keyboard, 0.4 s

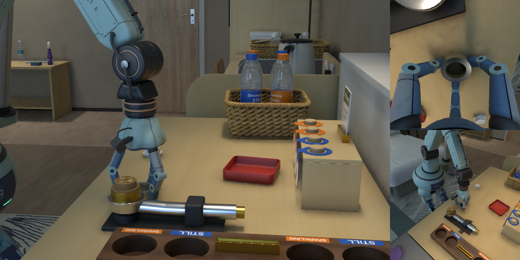R -106 362 926, 0 100 0, -63 0 78, 51, tips 0 -32 146, 31 19 146, -27 17 145. Base. Camera 1179, 0 25 97, 100 1 0

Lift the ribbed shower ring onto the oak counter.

> z11 thumb 0 -38 14 index 43 28 23 middle -43 24 22
